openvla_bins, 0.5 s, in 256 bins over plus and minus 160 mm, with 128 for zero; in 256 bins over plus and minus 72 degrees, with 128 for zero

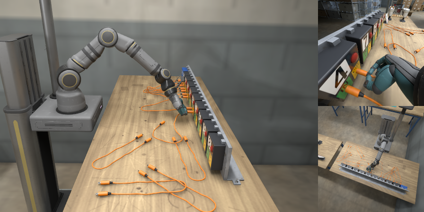R 134 37 1243, 58 66 47, -4 60 -80, 0, tips 15 28 91, 16 44 92, 6 37 57. Base. Camera 1422, 3 -92 -40

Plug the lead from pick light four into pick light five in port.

66 82 108 128 128 128 72 127 117 128 125 143 128 128 128 131 128 128 128
